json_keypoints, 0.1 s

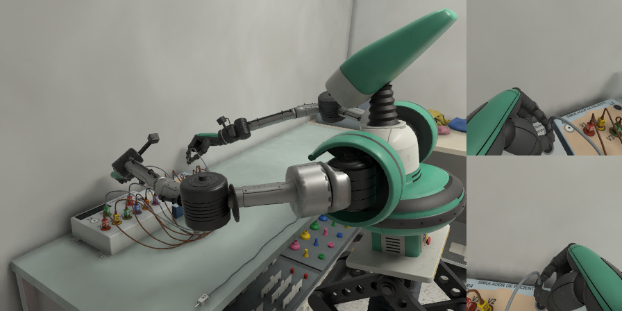R 747 -72 924, 29 59 -76, 96 -18 23, 2, tips 16 35 124, 16 58 125, 6 45 63, -10 43 56, -22 42 51. L 721 198 936, 10 -61 -78, -98 9 -19, 2, tips 15 -34 124, 16 -57 125, 7 -45 63, -10 -43 56, -22 -42 51. Base. Camera -149 944 1419, 54 -77 -34, -82 -57 2
{"right": {"points": [712.0, -142.6, 1014.6, 736.2, -70.2, 921.4, 756.9, -74.0, 926.3], "thumb": [15.5, 34.8, 123.8], "index": [15.8, 58.0, 125.2], "middle": [6.4, 44.9, 62.7], "ring": [-10.2, 42.8, 56.1], "little": [-22.1, 42.2, 50.5]}, "left": {"points": [709.0, 271.3, 1030.4, 710.3, 198.8, 934.1, 731.6, 196.9, 938.4], "thumb": [15.3, -34.4, 123.8], "index": [16.2, -57.4, 125.2], "middle": [6.6, -45.1, 62.8], "ring": [-10.2, -42.9, 56.3], "little": [-21.9, -41.6, 51.3]}, "base": [0.0, 0.0, 0.000]}

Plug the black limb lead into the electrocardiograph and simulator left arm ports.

{"right": {"points": [730.8, -144.6, 1005.2, 745.2, -73.1, 909.4, 764.8, -76.8, 911.7], "thumb": [17.0, 44.9, 120.7], "index": [17.2, 47.9, 121.6], "middle": [6.3, 45.0, 62.8], "ring": [-10.6, 42.3, 55.7], "little": [-21.7, 42.2, 50.4]}, "left": {"points": [727.0, 270.9, 1016.8, 717.6, 198.3, 921.2, 737.5, 196.5, 922.7], "thumb": [17.1, -44.9, 120.8], "index": [17.9, -47.4, 122.0], "middle": [6.5, -45.3, 63.3], "ring": [-10.3, -43.1, 56.1], "little": [-21.5, -41.6, 51.8]}, "base": [0.2, 0.0, 0.000]}
